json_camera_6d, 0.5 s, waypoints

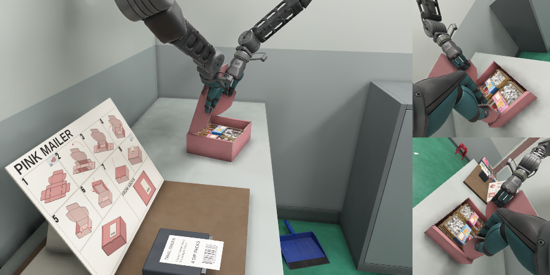R 98 -184 1333, -28 82 49, -36 38 -85, 1, tips 16 35 124, 21 50 125, 4 53 125, -13 59 121. L 13 -104 1142, -27 83 49, -44 35 -83, 9, tips 15 -28 124, 21 -51 126, 4 -53 125, -12 -68 122. Base. Camera 1358, 1 -92 -40
{"right": {"position": [0.098, -0.184, 1.333], "rotation": [0.890, 0.415, -0.192, -0.362, 0.384, -0.849], "gripper": 0.001, "thumb": [0.016, 0.035, 0.124], "index": [0.021, 0.050, 0.125], "middle": [0.004, 0.053, 0.125], "ring": [-0.013, 0.059, 0.121]}, "left": {"position": [0.013, -0.104, 1.142], "rotation": [0.859, 0.435, -0.268, -0.436, 0.348, -0.830], "gripper": 0.009, "thumb": [0.015, -0.028, 0.124], "index": [0.021, -0.051, 0.126], "middle": [0.004, -0.053, 0.125], "ring": [-0.012, -0.068, 0.122]}, "base": [0.000, 0.000, 0.000]}

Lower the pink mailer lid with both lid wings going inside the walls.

{"right": {"position": [0.088, -0.178, 1.315], "rotation": [0.815, 0.468, -0.343, -0.514, 0.307, -0.801], "gripper": 0.000, "thumb": [0.016, 0.053, 0.119], "index": [0.020, 0.041, 0.120], "middle": [0.005, 0.048, 0.123], "ring": [-0.012, 0.056, 0.120]}, "left": {"position": [0.020, -0.116, 1.164], "rotation": [0.924, 0.363, -0.119, -0.277, 0.423, -0.863], "gripper": 0.000, "thumb": [0.017, -0.050, 0.118], "index": [0.020, -0.040, 0.121], "middle": [0.004, -0.050, 0.123], "ring": [-0.012, -0.065, 0.121]}, "base": [0.000, 0.000, 0.000]}
